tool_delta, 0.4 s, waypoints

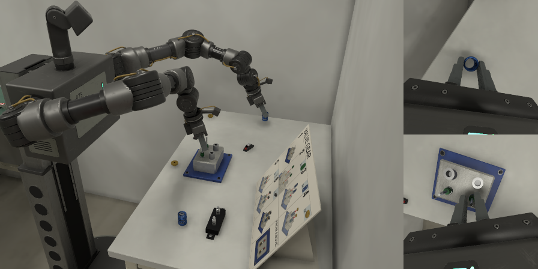R 6 721 1161, 27 96 6, 22 0 -98, 16. L 298 775 1542, 45 89 5, 11 0 -99, 28. Base. Camera 830, 0 50 87, 100 0 0

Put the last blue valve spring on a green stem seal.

R491538460499501503527 L463554441494500510472 B500500500
